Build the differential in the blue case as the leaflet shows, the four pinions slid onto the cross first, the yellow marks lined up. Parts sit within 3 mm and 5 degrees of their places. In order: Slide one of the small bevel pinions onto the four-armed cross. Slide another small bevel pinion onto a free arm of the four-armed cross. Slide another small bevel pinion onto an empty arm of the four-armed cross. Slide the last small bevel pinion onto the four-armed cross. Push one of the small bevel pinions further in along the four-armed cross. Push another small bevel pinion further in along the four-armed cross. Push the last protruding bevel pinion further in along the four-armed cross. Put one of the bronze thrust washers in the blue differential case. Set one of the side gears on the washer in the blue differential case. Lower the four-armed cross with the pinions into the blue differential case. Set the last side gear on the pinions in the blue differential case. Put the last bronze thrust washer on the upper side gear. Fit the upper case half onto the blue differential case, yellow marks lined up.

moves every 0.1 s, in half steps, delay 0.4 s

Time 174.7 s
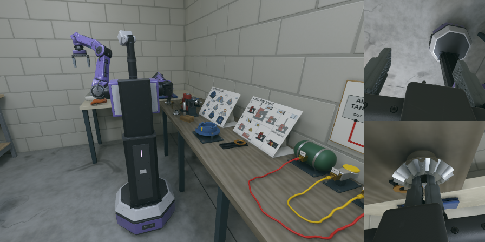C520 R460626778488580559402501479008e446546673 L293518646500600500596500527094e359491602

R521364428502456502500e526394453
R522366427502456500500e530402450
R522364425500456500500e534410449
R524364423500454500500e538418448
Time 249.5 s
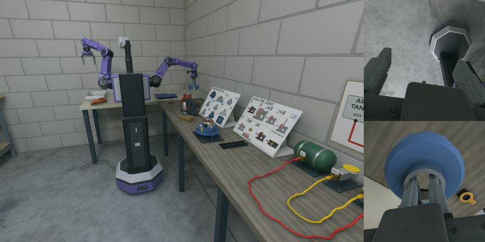C520 R537578804500600500456500410016e463511763 L257518752500600500596500529094e323491709

R452454386502522498500
R447468375500522500500e426456463
R444476369500522500500e427464465
R443480365500522500500
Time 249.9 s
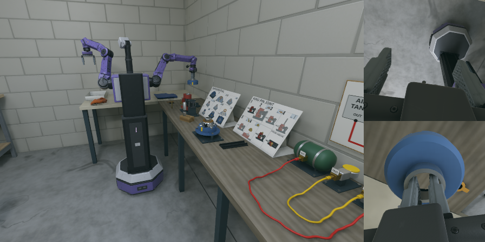C520 R533562793500600500445500417016e456503758 L257518752500600500596500529094e323492709

R442484363500522500500
R444484363500524500500
R442486363500524500500e442484470
R442486363500522500500e445496492
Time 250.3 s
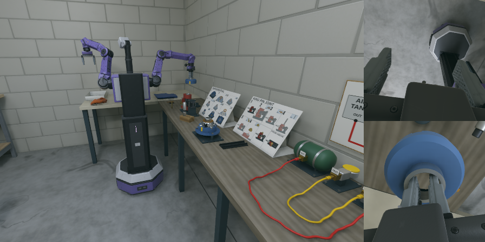C520 R526558774500600500434500425016e444496752 L257518752500600500596500529094e323491709

R442486363500522500500e450502497
R443486365500522500500e459500491
R443486367500524500500
R443486365498524500500
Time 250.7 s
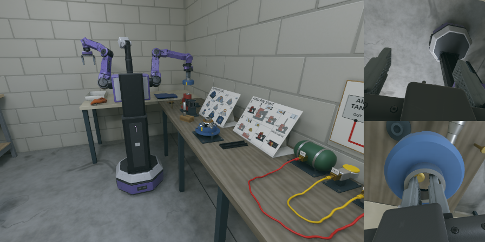C520 R518558752500600500425500434016e434492745 L257518752500600500596500529094e323491709

R445486365498524500500
R445486365500522500500
R445488365500522500500
R443488365500522500500
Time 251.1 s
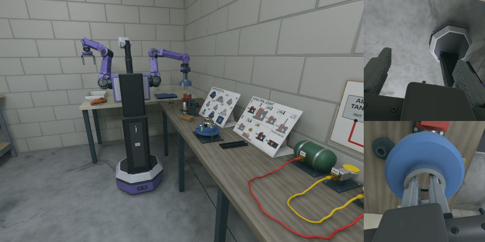C520 R509558730500600500417500444016e427491744 L257518752500600500596500529094e323491709

R445488367500522500500e502490473
R447486373500522500500e508490472
R452486388498520500500
R460486406498518500500
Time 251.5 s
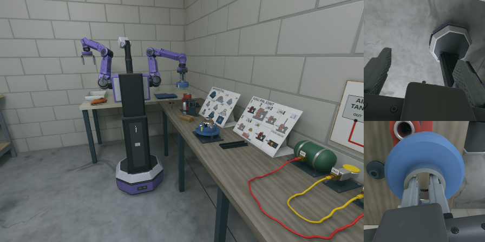C520 R501558708500600500410500456016e424490739 L257518752500600500596500529094e323491709

R470486429
R478486450500508498500
R485486469
hold
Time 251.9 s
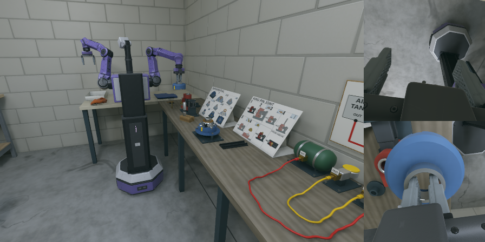C520 R493558687500600500406500467016e425488734 L256518751500600500596500529094e323492709

R495486495498502500500
hold
hold
hold
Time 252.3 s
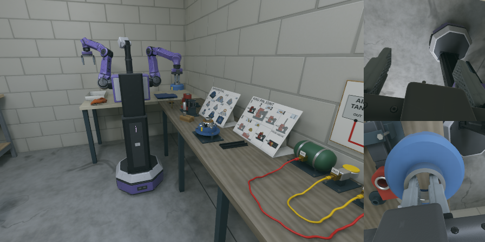C520 R489558677500600500404500472016e426487730 L256518751500600500596500529094e323491709

hold
hold
hold
B498500500
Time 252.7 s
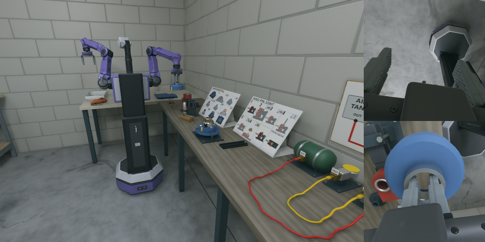C520 R489558676500600499404500473016e426487730 L256518752500600500596500529094e323491709

B496500500
B494500500
B493500500
B492500500
B491500500
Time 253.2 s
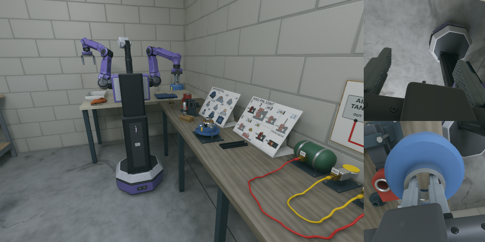C520 R489558676500600499404500473016e426487730 L256518751500600500596500529094e323491709

B490500500
B490500500
B490500500
B490500500
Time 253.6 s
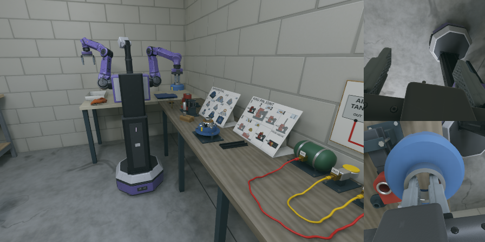C520 R490558673500600499404500473016e427487727 L257518748500600500596500529094e323491706

B489500500
B490500500
B491500500
B492500500
